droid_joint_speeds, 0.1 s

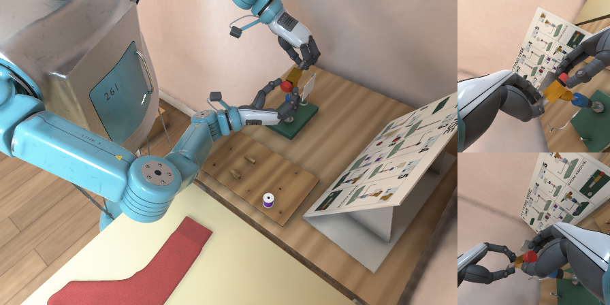R joints 76 7 -112 93 -42 -68 -135, 517 145 960, 36 89 28, 93 -30 -22, 32, tips 15 23 124, 24 70 125, 6 71 125. L joints 122 56 -117 126 41 -57 58, 544 220 990, 33 21 -92, -87 44 -21, 12, tips 16 -32 124, 25 -59 126, 7 -59 125. Torso joints 261. Base. Camera 607 -470 1507, -24 56 -79, 95 31 -7

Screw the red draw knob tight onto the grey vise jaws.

[0.06, -0.15, -0.23, -0.24, -0.11, -0.26, -0.04, 0.66, 0.000, 0.000, 0.000, 0.000, 0.000, 0.000, 0.000, 0.000, 0.000, -0.02, 0.00, 0.00, 0.00, -0.02, 0.00, 0.01, 1.00, 0.000, 0.000, 0.000, 0.000, 0.000, 0.000, 0.000, 0.000, 0.000, 0.005, 0.000, 0.000, 0.00]
